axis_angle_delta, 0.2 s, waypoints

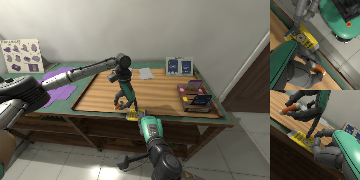R 399 86 782, 38 26 -89, 85 29 45, 0, tips 33 78 95, 29 110 121, 6 40 64, -9 38 58, -22 37 54. L 450 224 827, -22 59 -78, 9 81 58, 12, tips 16 -32 124, 21 -59 127, 4 -58 126, -18 -139 105, -20 -37 55. Base. Head 18 29. Camera 189 28 1205, 69 27 -67, 30 -95 -7

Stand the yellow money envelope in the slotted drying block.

right position: -1.0 0.5 -0.1; rotation: -0.29 -0.47 -0.84 8.4; thumb: 0.0 0.1 -0.1; index: 0.0 0.0 0.0; middle: 0.0 0.0 0.1; ring: 0.0 0.0 0.0; little: 0.0 0.0 0.0
left position: -0.1 0.1 -0.5; rotation: 0.92 0.37 -0.11 2.1; gripper: 0.0; thumb: 0.1 -1.1 -0.3; index: -0.1 0.8 -0.3; middle: 0.0 0.5 -0.2; ring: -0.2 0.0 -0.1; little: 0.0 0.1 0.1
base: 0.0 0.0 0.0
head: -0.6 0.1
